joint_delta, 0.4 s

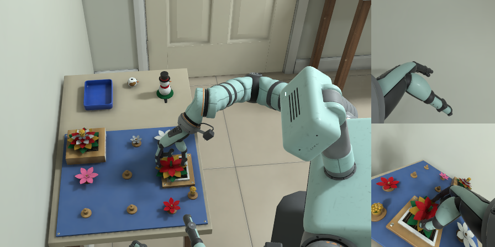R joints 68 50 -30 122 89 -99 85, 532 -75 845, -10 27 -96, 94 35 0, 35, tips 12 7 104, 13 72 105, 5 36 62. L joints 41 74 61 135 -147 96 -90, 410 364 1248, 77 -62 14, -59 -79 -18, 81, tips 13 10 103, 18 -89 104, 3 -90 105. Torso joints 97. Camera 280 731 1917, 17 -66 -73, -96 -26 1

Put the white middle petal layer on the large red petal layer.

R527520503504524485540498t500501500i500499500m500501500 Lm500500500
